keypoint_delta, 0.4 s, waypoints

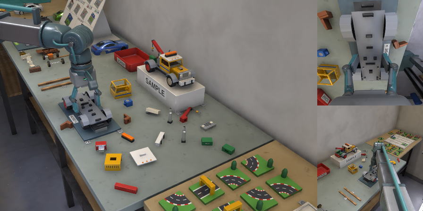R -230 574 925, 0 100 1, -85 1 -53, 62. Base. Camera 620, 1 53 85, 100 -1 0

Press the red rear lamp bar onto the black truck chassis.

R509455483510500502489500498 B500500500
